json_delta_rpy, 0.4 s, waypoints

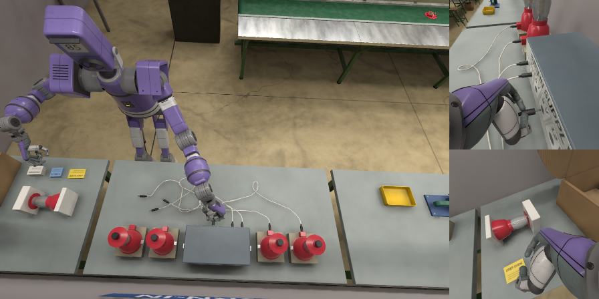R 341 -369 172, -2 70 -72, 74 -47 -48, 11, tips 17 28 106, 17 66 108, 6 43 74, -10 40 66. L 597 487 52, 46 -28 -85, 11 -93 36, 1, tips 18 -34 106, 19 -56 108, 7 -45 65, -11 -42 58. Base. Camera 833 515 1254, -48 1 -88, -3 100 3

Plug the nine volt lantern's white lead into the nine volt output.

{"right": {"position": {"x": 0.8, "y": -0.7, "z": -0.6}, "rotation": {"roll": -0.1, "pitch": 0.0, "yaw": -0.2}, "grip": 0.13, "thumb": {"thumb_x": -0.2, "thumb_y": -0.7, "thumb_z": -0.2}, "index": {"index_x": -0.2, "index_y": -0.3, "index_z": -0.1}, "middle": {"middle_x": 0.0, "middle_y": 0.3, "middle_z": -0.8}, "ring": {"ring_x": 0.0, "ring_y": 0.3, "ring_z": -0.4}}, "left": {"position": {"x": 8.1, "y": 0.6, "z": 0.2}, "rotation": {"roll": 0.1, "pitch": 0.0, "yaw": 0.0}, "grip": 0.00, "thumb": {"thumb_x": 0.0, "thumb_y": -3.3, "thumb_z": -1.5}, "index": {"index_x": 0.3, "index_y": 4.7, "index_z": -2.3}, "middle": {"middle_x": 0.0, "middle_y": 0.1, "middle_z": -0.2}, "ring": {"ring_x": 0.0, "ring_y": 0.0, "ring_z": 0.1}}}
